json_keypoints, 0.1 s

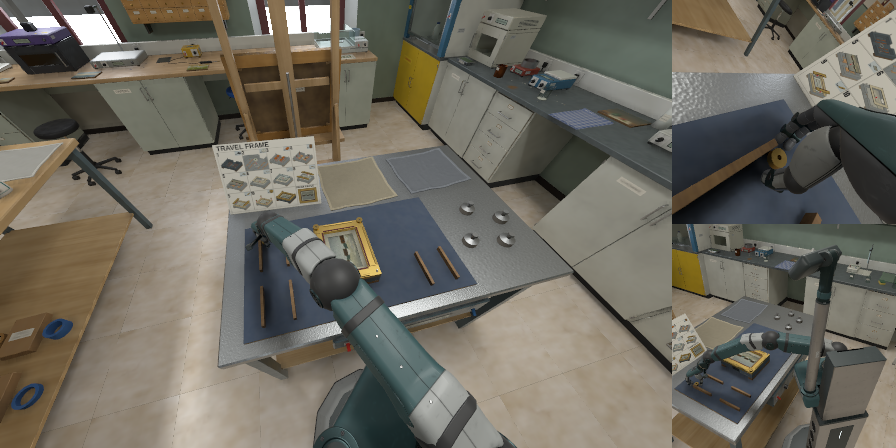R 252 758 27, 0 0 -100, 26 96 0, 39, tips 15 20 125, 24 74 125, 7 74 125. Base. Head 36 51. Camera 2 218 776, 51 37 -78, 59 -81 0
{"arm": {"points": [251.6, 757.8, 146.8, 243.8, 729.3, 26.8, 259.4, 786.3, 26.8], "thumb": [15.3, 19.7, 124.6], "index": [23.6, 73.6, 125.2], "middle": [6.7, 74.0, 125.0]}, "base": [0.0, 0.0, 0.000], "head": [0.627, 0.891]}

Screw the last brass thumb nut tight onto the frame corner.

{"arm": {"points": [251.2, 757.6, 146.5, 244.2, 730.4, 26.5, 259.2, 784.9, 26.6], "thumb": [15.1, 22.6, 124.6], "index": [23.6, 71.6, 125.2], "middle": [6.7, 71.5, 125.0]}, "head": [0.629, 0.891]}
